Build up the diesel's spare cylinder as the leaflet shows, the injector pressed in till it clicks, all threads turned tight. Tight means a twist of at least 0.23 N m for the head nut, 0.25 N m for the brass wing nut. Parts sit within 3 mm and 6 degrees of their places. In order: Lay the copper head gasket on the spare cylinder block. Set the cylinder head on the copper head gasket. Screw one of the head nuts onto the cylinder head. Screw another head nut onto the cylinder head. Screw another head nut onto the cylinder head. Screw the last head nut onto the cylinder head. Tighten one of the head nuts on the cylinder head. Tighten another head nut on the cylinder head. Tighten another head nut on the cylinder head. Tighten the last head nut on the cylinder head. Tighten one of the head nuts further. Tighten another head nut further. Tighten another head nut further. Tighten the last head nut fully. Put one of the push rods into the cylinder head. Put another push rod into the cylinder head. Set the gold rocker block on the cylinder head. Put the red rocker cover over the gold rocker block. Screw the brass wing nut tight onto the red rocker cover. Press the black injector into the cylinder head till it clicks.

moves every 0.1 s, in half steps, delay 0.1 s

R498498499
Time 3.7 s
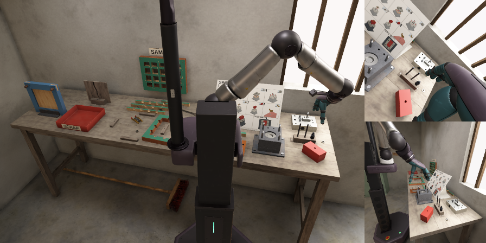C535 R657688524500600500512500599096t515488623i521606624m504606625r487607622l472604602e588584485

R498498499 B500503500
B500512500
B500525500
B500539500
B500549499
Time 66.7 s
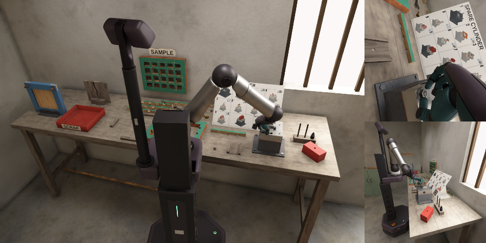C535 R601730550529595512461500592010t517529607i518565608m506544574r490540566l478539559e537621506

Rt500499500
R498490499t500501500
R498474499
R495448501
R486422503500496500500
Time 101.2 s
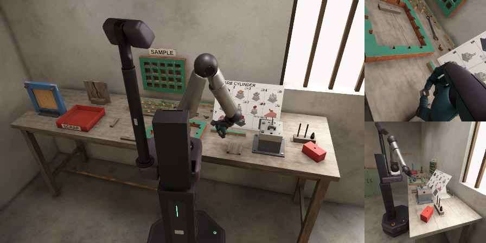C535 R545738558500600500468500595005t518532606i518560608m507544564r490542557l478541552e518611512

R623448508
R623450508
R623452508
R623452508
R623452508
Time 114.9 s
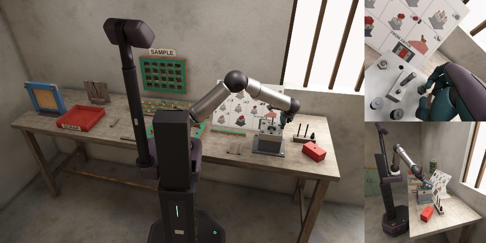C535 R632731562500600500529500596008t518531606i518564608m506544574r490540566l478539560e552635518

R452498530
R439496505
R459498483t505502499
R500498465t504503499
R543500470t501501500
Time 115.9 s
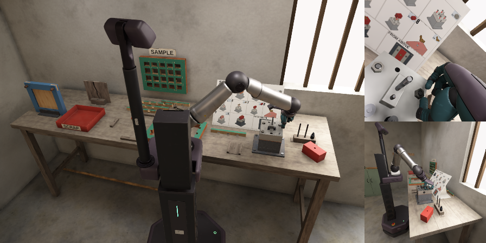C535 R631731564500600500529500596009t515529607i518564608m506544574r490540566l478539560e553636519

R457498482
R499498467t505502498
R543500470t501500499
R556502492
R531500502t499500500
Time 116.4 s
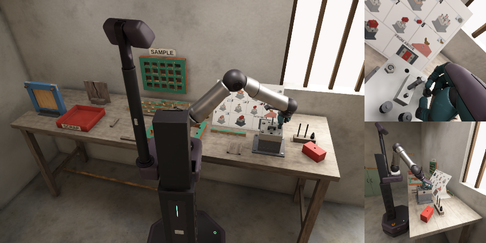C535 R629731562500600500528500596009t518531606i518566609m506544574r490540566l478539560e550633517

R487498513
R470496512
R477496507
hold
R497500501
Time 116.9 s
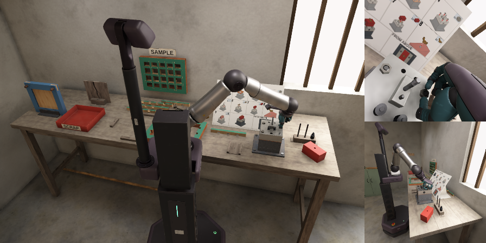C535 R629731563500600500529500596008t517530606i518564608m506544574r490540566l478539560e551634518

hold
hold
R498480499t500494501i500505500
R498460499500504500500t500493501
R496436495498518499500t500495500
R491422492500536500500t500499500
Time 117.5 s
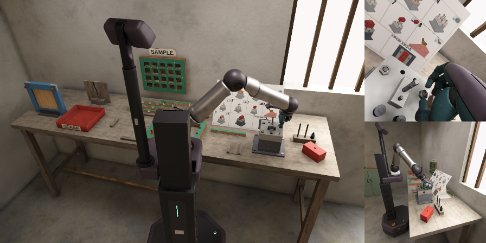C535 R629728563500600500529500596014t517526607i518567608m506544574r490540566l478539560e550633518

R481408493500554500500
R469404498500566500500
R444414516500568500500
R421436532500564500500
R400468550500550500500
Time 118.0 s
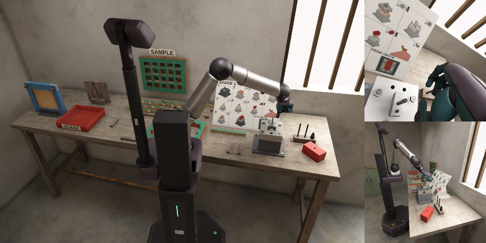C535 R624710563500600500562500578016t517525607i518568608m506544574r490540566l478539560e533619523

R390498560500534500500
R386522567498522499500
R386532567498514499500
R387536568500512500500
R387538568500510500500
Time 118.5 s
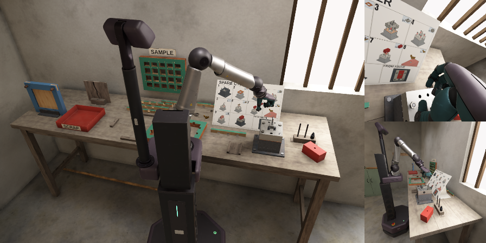C535 R602709576500600500581500559016t517525607i518568608m506544574r490540566l478539560e512610529

R387540568500510500500
R387540568500510500500
R387538568500510500500
R387538568499510502500
R386540570499510502500
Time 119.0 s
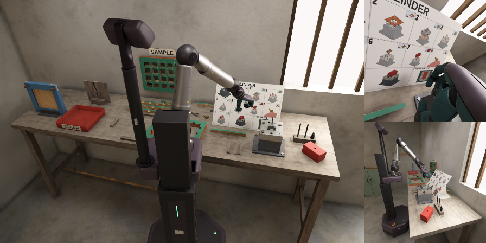C535 R578718590501600500585499552016t517525607i518568608m506544574r490540566l478539560e498609538

R386540570500512500500
R387540568500512500500
R386538567500512500500e376548571
R386538567502510501500e374556562
R386540567500510500500e373562553
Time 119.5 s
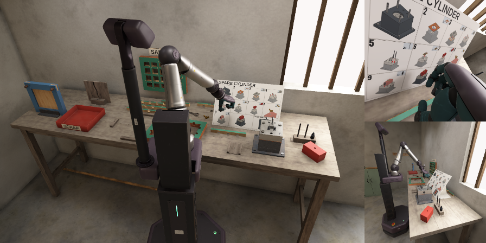C535 R554727605500600500589500545016t517525607i518568608m506544574r490540566l478539560e476616554

R387540565500510500500e378568541
R387540565500510500500e381574532
R389540565502510501500
R389542565502512501500
R391542566500512500500
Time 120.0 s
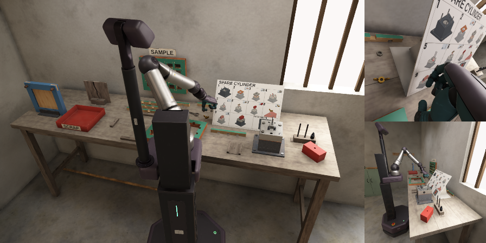C535 R530735619500600500593500538016t517525607i518568608m506544574r490540566l478539560e450630562

R395544570500514500500
R419548582500518500500
R449552593500524500500
R504548595500528500500
R552542592501532503500
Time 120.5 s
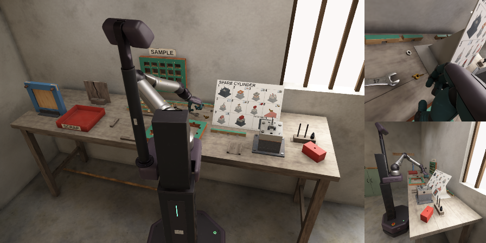C535 R510745636501600500596499526016t517525607i518568608m506544574r490540566l478539560e432651568

R592534580501532503500
R610528573502530501500
R615522564500528500500
R610520558502526501500
R593516546502520501500
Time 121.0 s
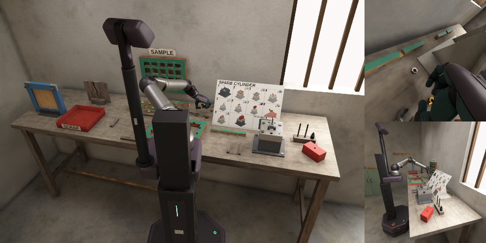C535 R526753654500600500600500504016t517525607i518568608m506544574r490540566l478539560e446668586

R568512534502514501500
R540506519501508498500
hold
hold
hold
